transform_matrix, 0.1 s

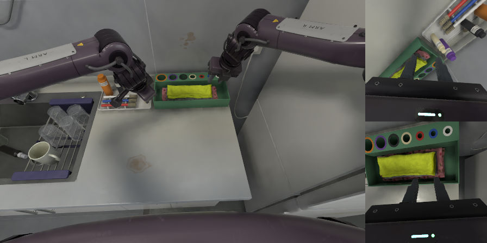R 665 -163 158, 34 17 -92, 0 -98 -18, 32. L 596 115 167, 49 -1 -87, 66 66 36, 39. Base. Camera 129 -4 656, 56 -3 -83, -5 -100 0
right matrix: 0.940 0.004 0.342 0.665 -0.056 -0.985 0.166 -0.163 0.338 -0.175 -0.925 0.158; gripper: 0.032
left matrix: -0.572 0.659 0.489 0.596 0.751 0.660 -0.010 0.115 -0.329 0.362 -0.872 0.167; gripper: 0.039
base: 0.000 0.000 0.000

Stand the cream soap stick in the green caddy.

right matrix: 0.939 0.004 0.343 0.664 -0.057 -0.984 0.166 -0.163 0.338 -0.176 -0.925 0.159
left matrix: -0.649 0.552 0.524 0.595 0.648 0.761 0.001 0.121 -0.398 0.341 -0.852 0.167
